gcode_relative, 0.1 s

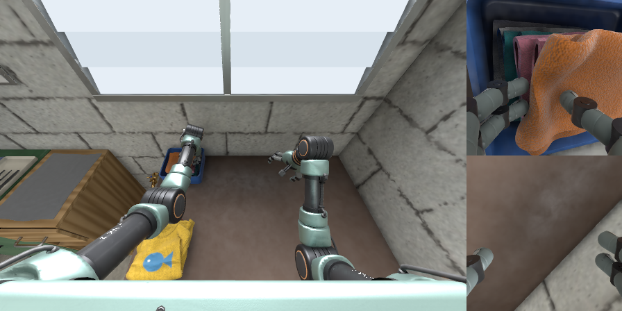R 511 -208 222, 34 10 -94, 65 69 31, 99, tips 0 -58 146, 12 58 146, -12 58 147. L 649 233 102, 12 29 -95, -2 96 29, 29, tips 0 23 146, 12 -22 147, -12 -22 147. Base. Head 0 50. Camera 132 0 768, 64 0 -77, 0 -100 0

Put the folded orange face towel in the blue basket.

T1 G91 G1 X0.0 Y0.0 Z0.0 A0.0 B0.0 C0.0 S99.4
T2 G91 G1 X-1.0 Y-2.6 Z0.8 A-1.2 B-0.1 C0.0 S27.9
